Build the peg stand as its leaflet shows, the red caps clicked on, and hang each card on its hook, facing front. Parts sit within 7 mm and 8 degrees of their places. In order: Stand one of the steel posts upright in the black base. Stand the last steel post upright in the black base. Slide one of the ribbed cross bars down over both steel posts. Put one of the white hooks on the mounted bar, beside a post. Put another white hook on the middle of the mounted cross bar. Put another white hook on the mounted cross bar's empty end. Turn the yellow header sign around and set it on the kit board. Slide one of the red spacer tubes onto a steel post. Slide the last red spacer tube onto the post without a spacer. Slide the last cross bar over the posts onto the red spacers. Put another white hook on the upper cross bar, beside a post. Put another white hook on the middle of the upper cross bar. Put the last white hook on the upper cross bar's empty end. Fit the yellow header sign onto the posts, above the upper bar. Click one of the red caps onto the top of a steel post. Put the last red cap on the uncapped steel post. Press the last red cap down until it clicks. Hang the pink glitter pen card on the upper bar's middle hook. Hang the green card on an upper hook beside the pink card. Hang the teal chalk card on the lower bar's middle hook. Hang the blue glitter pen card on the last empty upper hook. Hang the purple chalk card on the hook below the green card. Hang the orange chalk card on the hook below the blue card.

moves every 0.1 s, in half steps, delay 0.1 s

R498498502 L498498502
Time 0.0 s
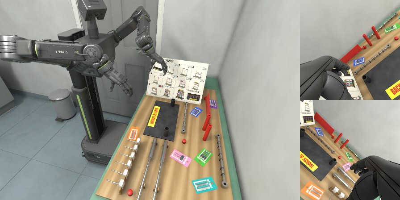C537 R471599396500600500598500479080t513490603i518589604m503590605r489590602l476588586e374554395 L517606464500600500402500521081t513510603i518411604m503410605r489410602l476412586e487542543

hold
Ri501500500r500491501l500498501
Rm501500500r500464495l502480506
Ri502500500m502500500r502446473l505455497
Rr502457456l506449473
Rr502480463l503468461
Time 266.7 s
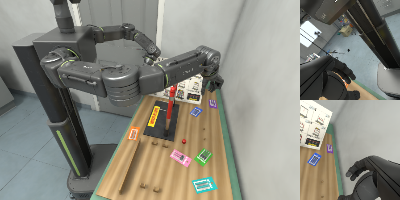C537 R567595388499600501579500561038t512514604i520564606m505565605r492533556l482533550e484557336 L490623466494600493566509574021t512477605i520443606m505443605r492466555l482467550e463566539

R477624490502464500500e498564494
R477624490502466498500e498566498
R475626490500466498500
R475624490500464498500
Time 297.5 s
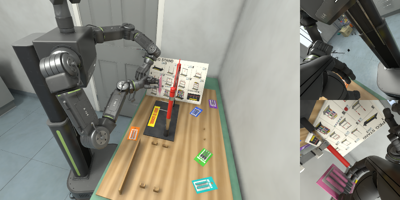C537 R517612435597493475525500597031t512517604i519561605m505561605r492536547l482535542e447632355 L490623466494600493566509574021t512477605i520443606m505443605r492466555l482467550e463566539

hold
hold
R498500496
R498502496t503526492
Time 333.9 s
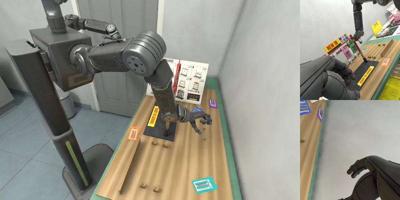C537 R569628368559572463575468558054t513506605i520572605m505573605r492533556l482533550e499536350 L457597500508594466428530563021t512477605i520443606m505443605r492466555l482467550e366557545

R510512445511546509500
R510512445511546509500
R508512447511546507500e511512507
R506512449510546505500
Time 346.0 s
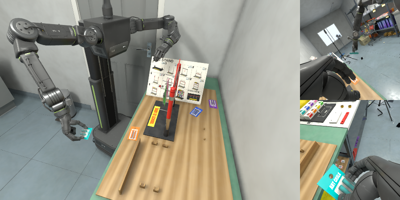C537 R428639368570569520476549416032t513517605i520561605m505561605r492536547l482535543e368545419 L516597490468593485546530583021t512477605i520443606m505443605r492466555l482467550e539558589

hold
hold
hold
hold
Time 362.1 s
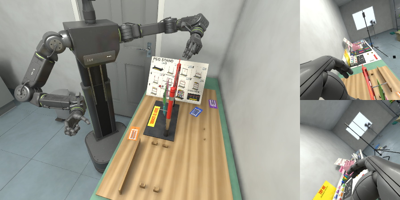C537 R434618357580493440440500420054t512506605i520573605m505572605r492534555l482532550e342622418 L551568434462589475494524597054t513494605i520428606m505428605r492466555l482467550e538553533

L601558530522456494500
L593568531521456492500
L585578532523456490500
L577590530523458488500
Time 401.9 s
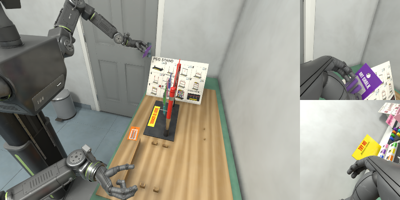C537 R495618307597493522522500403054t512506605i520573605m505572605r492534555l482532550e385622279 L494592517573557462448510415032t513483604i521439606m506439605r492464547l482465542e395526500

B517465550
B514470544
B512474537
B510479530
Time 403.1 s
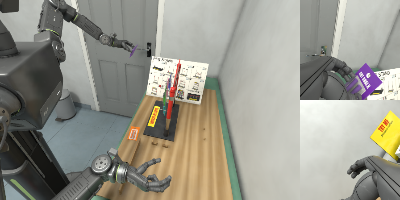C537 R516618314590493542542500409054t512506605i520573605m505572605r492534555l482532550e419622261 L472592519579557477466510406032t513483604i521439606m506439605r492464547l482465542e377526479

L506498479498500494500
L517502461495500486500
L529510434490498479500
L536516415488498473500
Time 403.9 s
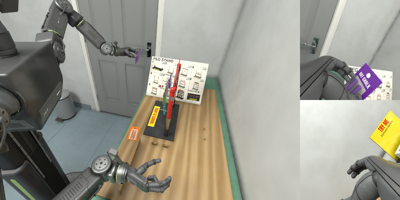C537 R517618313591493542542500409054t512506605i520573605m505572605r492534555l482532550e419622261 L483597495590534475471507405032t513483604i521439606m506439605r492464547l482465542e385533484

L537550383486496473500
L535554383488496475500
L533558385488496477500
L531560385490498479500
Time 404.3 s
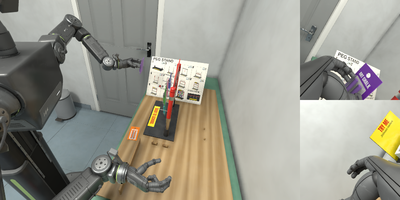C537 R517618313591493542542500409054t512506605i520573605m505572605r492534555l482532550e419622261 L490606475595518475474504403032t513483604i521439606m506439605r492464547l482465542e389559491

L531564385490498481500
L529566385493498485500
L528568388493498486500
L526570388495500488500
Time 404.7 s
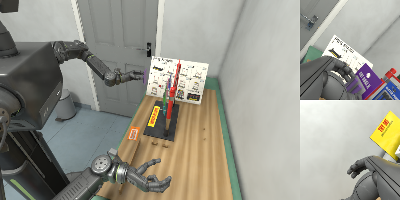C537 R517618313591493542542500409054t512506605i520573605m505572605r492534555l482532550e419622261 L496617457597508476476502403032t513483604i521439606m506439605r492464547l482465542e392592485

L526572390495500490500
L526574390
L524574392
L524574394498502498500e540586415
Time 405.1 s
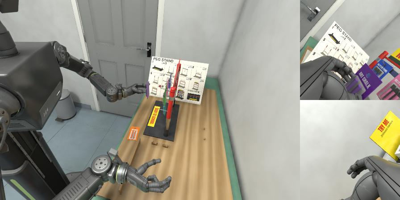C537 R517618313591493542542500409054t512506605i520573605m505572605r492534555l482532550e419622261 L500628440597503477477501403032t513483604i521439606m506439605r492464547l482465542e396610475

L524574396e531582407
L527572402e527576402
L529566414
L531554431
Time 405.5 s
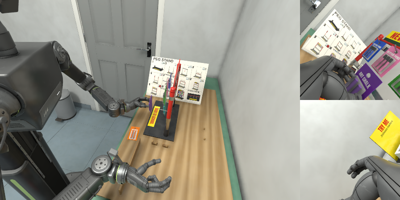C537 R517619313591493542542500409054t512506605i520573605m505572605r492534555l482532550e419622261 L505640423597502476476500403032t513483604i521439606m506439605r492464547l482465542e402625459

L533536453
L532520475
L523506490
hold
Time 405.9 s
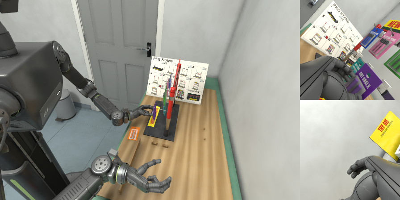C537 R517619313591493542542500409054t512506605i520573605m505572605r492534555l482532550e419622261 L511647415597502476476500403032t513483604i521439606m506439605r492464547l482465542e408631448

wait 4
L498500502
hold
hold
L498500502
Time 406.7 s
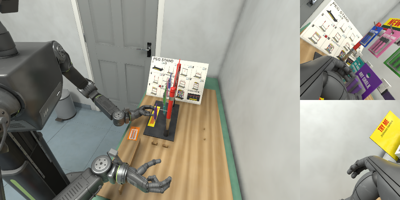C537 R517618313590493542542500409054t512506605i520573605m505572605r492534555l482532550e419622261 L512647415597503476476500403032t513483604i521439606m506439605r492464547l482465542e408631448

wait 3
L500498500502500500500
L502498500
L506498500
L508500499502502500500
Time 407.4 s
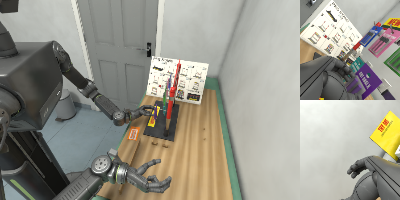C537 R517618313591493542542500409054t512506605i520573605m505572605r492534555l482532550e419622261 L513647415597503476476501403032t513483604i521439606m506439605r492464547l482465542e409631447

L510500499
L510500499
L510500499
L510502497
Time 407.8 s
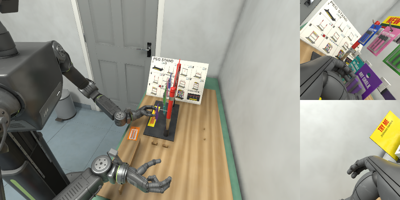C537 R517618313591493542542500409054t512506605i520573605m505572605r492534555l482532550e419622261 L515647415597503475475502403032t513483604i521439606m506439605r492464547l482465542e410631447

L512502497
L512502497
L512502497
L510502495
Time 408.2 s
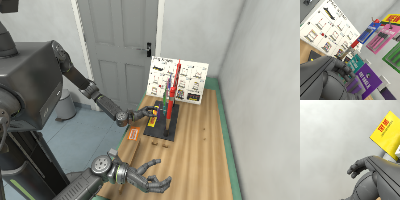C537 R517619313591493542542500409054t512506605i520573605m505572605r492534555l482532550e419622261 L517648414597503475475502403032t513483604i521439606m506439605r492464547l482465542e412631445

L510502497
L510500497
L512500497
L512500497
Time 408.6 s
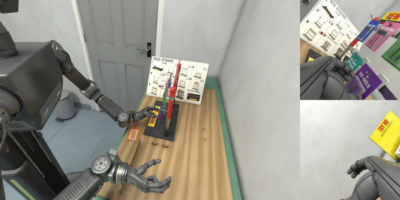C537 R517618313591493542542500409054t512506605i520573605m505572605r492534555l482532550e419622261 L519648414597503475475502403032t513483604i521439606m506439605r492464547l482465542e414632444

L512500497
L510502497
L508502497
L506504498
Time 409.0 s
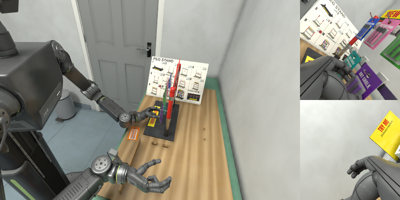C537 R517619313591493542542500409054t512506605i520573605m505572605r492534555l482532550e419622261 L521649413597503475475502403032t513483604i521439606m506439605r492464547l482465542e415632442

L504502498
hold
hold
hold
Lt502480495i498511498m499509498
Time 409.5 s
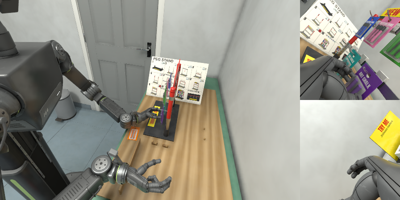C537 R517618313591493542542500409054t512506605i520573605m505572605r492534555l482532550e419622261 L522649413597503475475502403032t513483604i521439606m506439605r492464547l482465542e416632442

Lt501493499i499504499m500503499
Lt500501500i500499500m500499500
Lt500501500
Lt500501500i500498500m500498500
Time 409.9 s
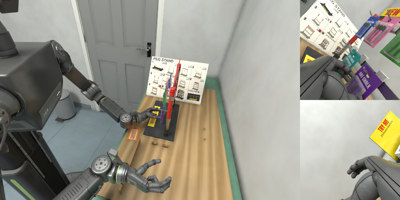C537 R517619313591493542542500409054t512506605i520573605m505572605r492534555l482532550e419622261 L522649413597503475475502403036t513486605i520437606m505437606r492464547l482465542e416632442

Lt500501500i500498500m500498500
Lt500505500i500495500m500494500r500501501l500500501
Lt500506500i500494500m500494500r500502503l500501503
Lt500504500i500496500m500496500r500501505l501503504
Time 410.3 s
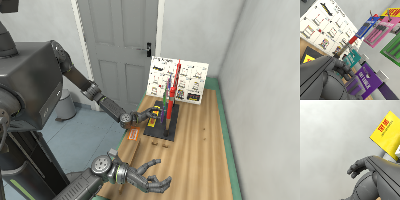C537 R517618313590493542542500409054t512506605i520573605m505572605r492534555l482532550e419622261 L522649413597503475475502403042t513488605i520434606m505433606r492465547l481465543e416632442

Ll500501504
L496498502t500502500i500498500m500498500r500500502l500500502
L482498505t500503500i500497500m500497500r500500502l500500501
L465498511l500500501
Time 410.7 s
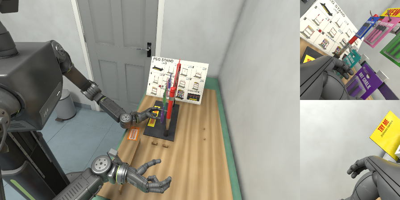C537 R517619313591493542542500409054t512506605i520573605m505572605r492534555l482532550e419622261 L521649413597503475475502403050t513492605i520429606m506429606r492466552l482467547e415632442

L441494517502502500500r500500502e459494537
L424492524502506502500r500500502l501500501e444486556
L414490531504518506500l501500501e436470581
L417492536507532510500r500500502l500500501e434450601
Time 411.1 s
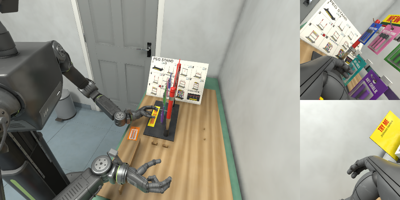C537 R517618313590493542542500409054t512506605i520573605m505572605r492534555l482532550e419622261 L510648416596505472472502404053t513494605i520428606m506428606r492466554l482467548e406630451

L428494536509540511500l500500501e444436607
L442498530511544511500l500500501
L454502526511546511500
L463502521513548511500
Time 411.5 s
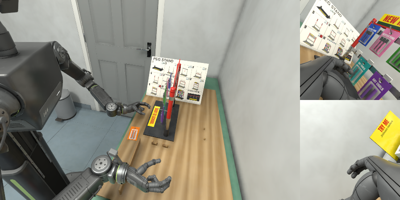C537 R516618313590493542542500409054t512506605i520573605m505572605r492534555l482532550e419622261 L500648421587513453452505412053t513494605i520428606m506428606r492466556l482467549e399622464

L469504518513548511500
L473504514515546509500
L479504510517546507500
L483504507519546507500
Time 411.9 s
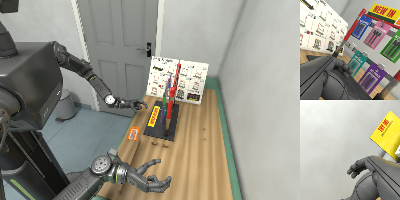C537 R517618313590493542542500409054t512506605i520573605m505572605r492534555l482532550e419622261 L495649423571522433430507429053t513494605i520428606m506428606r492466556l482467549e396610475

L484504503521546506500
L484504499521544506500
L486502495522542504500
L487502491526542502500
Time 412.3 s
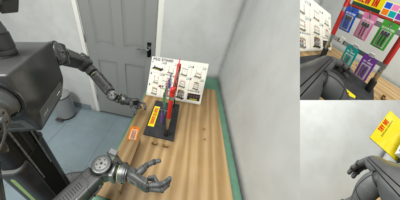C537 R517618313590493542542500409054t512506605i520573605m505572605r492534555l482532550e419622261 L491650422547534419412512454053t513494605i520428606m506428606r492466556l482467549e397601481

L491502489530540502500
L493502485532538502500
L492502481534534501500
L492500475536532501500
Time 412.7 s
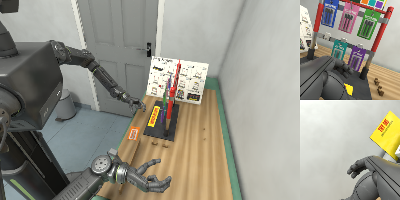C537 R517618313591493542542500409054t512506605i520573605m505572605r492534555l482532550e419622261 L489651420528549418404517478053t513494605i520428606m506428606r492466556l482467549e401596483

L492500469540528501500
L491500465542526501500
L491502459542522501500
L491504459544518503500
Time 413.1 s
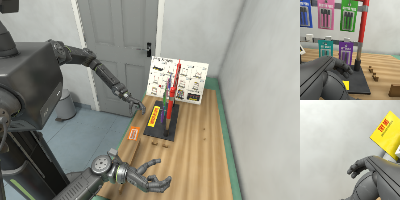C537 R517618313591493542542500409054t512506605i520573605m505572605r492534555l482532550e419622261 L488652416517566427402520495053t513494605i520428606m506428606r492466556l482467549e403595483

L491504459546514504500
L491506459548510504500
L491508459549506506500
L491512457547504508500
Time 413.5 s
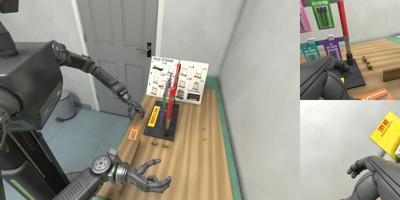C537 R516618313591493542542500409054t512506605i520573605m505572605r492534555l482532550e419622261 L486654409509584446402516509053t513494605i520428606m506428606r492466556l482467549e400604479

L493514458547502508500
L493516458545502511500
L491518463541500511500
L492520471535500509500
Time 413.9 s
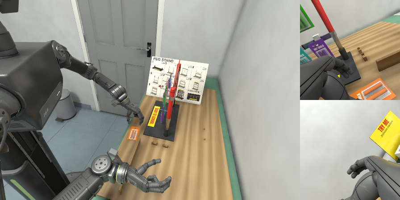C537 R517618313591493542542500409054t512506605i520573605m505572605r492534555l482532550e419622261 L485658402503596473401507514053t513494605i520428606m506428606r492466556l482467549e406615470

L494520478527500508500
L495516486519500507500
L496512494
L498506498506500502500
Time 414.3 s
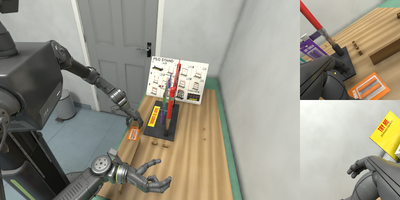C537 R517618313591493542542500409054t512506605i520573605m505572605r492534555l482532550e419622261 L484661399499599485401501514053t513494605i520428606m506428606r492466556l482467549e410618465

hold
hold
hold
L498514496t500498500i499502500m500502500
L496528494498498502500t500494500m500503500r500500499
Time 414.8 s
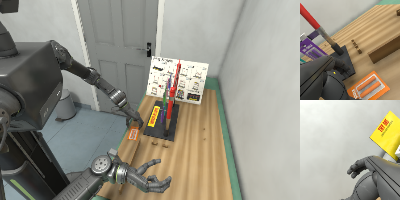C537 R517618313591493542542500409054t512506605i520573605m505572605r492534555l482532550e419622261 L484662400499599487401500514053t513494605i520428606m506428606r492466556l482467549e411619465

L495538492t500498500i500501500m500502500r500501500
L495538492t500493499i500503499m500504499r500500499
L496532494t500501500i500501500m500500499r500500501
L498524496m500499500
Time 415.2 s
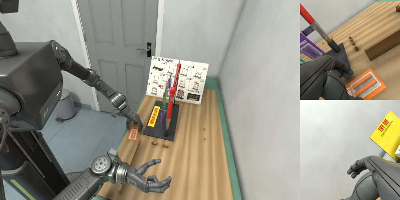C537 R517618313591493542542500409054t512506605i520573605m505572605r492534555l482532550e419622261 L484667398498599486401499513047t513490605i520430605m505431605r492466555l482467549e410621463

Li500499500
hold
Lr500500499
Lt500497500i500503500m500503500
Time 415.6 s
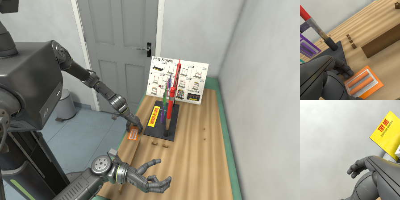C537 R517618313591493542542500409054t512506605i520573605m505572605r492534555l482532550e419622261 L484670398498599486401499513048t513491605i520430605m506430605r492466556l482467550e409622462

Lt500495500i500505500m500505500
Li500505500m500505500
Lt500496500i500505500m500499500
Lt500496500i500505500m500498500
Lt500501500i500505500
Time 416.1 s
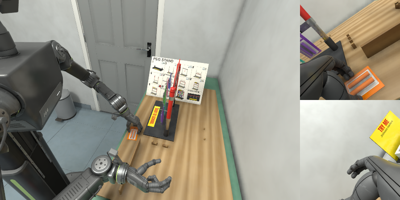C537 R517618313590493542542500409054t512506605i520573605m505572605r492534555l482532550e419622261 L484670398498599486401500513040t513487605i520436605m506434605r492466555l482467550e409622462

Lt500499500i500501500m500501500
Lt500489498i500504499m500506499r500500499
Lt501478495i499508498m499511497r500500497l500500498
Lt502474492i499512497m499513496l501500498
